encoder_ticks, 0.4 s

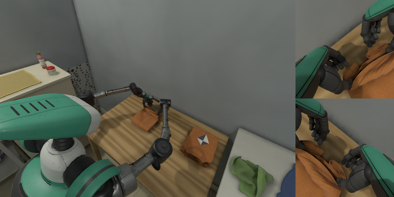R joints 97 18 -74 53 74 -60 24, 740 -52 38, -12 20 -97, 97 24 -7, 33, tips 14 23 124, 21 71 125, 4 71 125, -13 71 122, -27 73 109. L joints 100 21 -80 55 80 -57 24, 740 62 40, -11 -20 -97, -97 24 6, 33, tips 15 -23 124, 21 -71 125, 4 -71 125, -13 -72 122, -27 -74 109. Torso joints 128. Base. Camera 46 -444 812, 63 46 -63, 61 -79 3
3153,2253,1210,2652,2889,1365,2318,33,14,23,124,21,71,125,4,71,125,-13,71,122,-27,73,109,3188,2283,1132,2671,2956,1402,2326,33,15,-23,124,21,-71,125,4,-71,125,-13,-72,122,-27,-74,109,128,0,0,2048

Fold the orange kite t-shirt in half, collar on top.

3152,2246,1210,2640,2890,1367,2312,40,15,19,124,21,74,125,4,75,125,-13,75,122,-27,77,109,3186,2281,1134,2664,2955,1409,2320,40,15,-19,124,21,-74,125,4,-75,125,-13,-75,122,-27,-77,109,128,0,0,2048
